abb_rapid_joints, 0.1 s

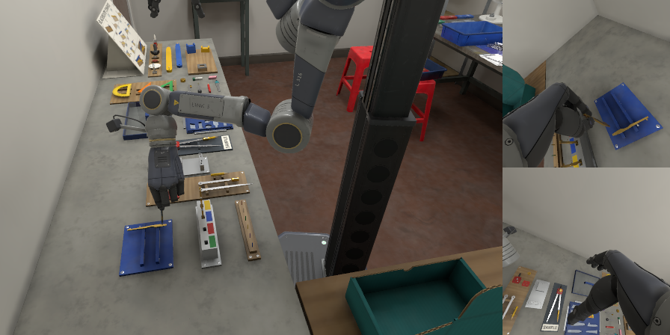R joints -77 65 53 116 -64 -98 -19, 427 -43 468, 0 0 -100, 100 0 0, 96, tips 15 -12 123, 21 106 124, 4 106 125, -13 107 122, -28 104 102. L joints -2 16 -9 74 -33 -102 112, 434 273 124, 5 1 -100, 26 -97 0, 0, tips 15 -38 124, 16 -53 126, 7 -44 71, -9 -40 62, -21 -39 57. Torso joints 766. Base. Camera 187 850 700, 5 -78 -62, -100 -7 0
T_ROB_R: MoveAbsJ [-77.2,65.3,52.7,115.8,-64.0,-98.3,-19.0], vmax, fine, tool0;
T_ROB_R: g_MoveTo 96.0;
T_ROB_R: Set_thumb [14.9,-12.0,123.1];
T_ROB_R: Set_index [21.1,105.6,124.2];
T_ROB_R: Set_middle [3.9,106.3,125.3];
T_ROB_R: Set_ring [-12.6,106.7,121.6];
T_ROB_R: Set_little [-28.2,104.3,102.2];
T_ROB_L: MoveAbsJ [-1.8,15.6,-8.8,74.3,-32.7,-102.5,112.5], vmax, fine, tool0;
T_ROB_L: g_MoveTo 0.0;
T_ROB_L: Set_thumb [15.2,-37.6,123.9];
T_ROB_L: Set_index [16.3,-53.4,125.6];
T_ROB_L: Set_middle [6.5,-43.6,70.7];
T_ROB_L: Set_ring [-9.5,-40.5,62.4];
T_ROB_L: Set_little [-21.2,-39.4,56.8];
Set_torso [766.3];
Set_base [0.0,0.0,0.0];

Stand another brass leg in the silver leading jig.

T_ROB_R: MoveAbsJ [-77.3,65.3,52.6,115.9,-64.0,-98.3,-19.0], vmax, fine, tool0;
T_ROB_L: MoveAbsJ [-1.3,14.6,-9.3,75.5,-33.1,-101.4,109.5], vmax, fine, tool0;
T_ROB_L: Set_thumb [15.8,-40.4,123.0];
T_ROB_L: Set_index [16.7,-50.6,124.8];
T_ROB_L: Set_middle [6.5,-43.5,70.6];
T_ROB_L: Set_ring [-9.5,-40.5,62.1];
T_ROB_L: Set_little [-21.0,-39.4,56.8];
Set_base [0.1,0.0,0.0];
